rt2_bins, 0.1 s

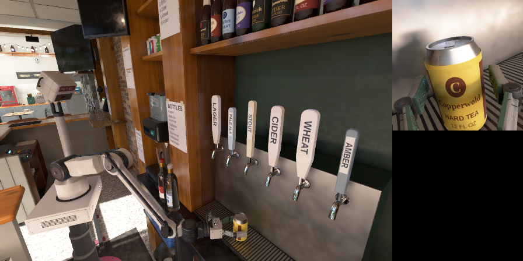R 893 -590 85, 97 -23 0, -23 -97 0, 86. Base. Camera 493 -1209 782, 28 92 -28, 95 -30 -4

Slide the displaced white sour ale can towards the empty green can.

0 126 128 130 128 128 128 80 128 128 128
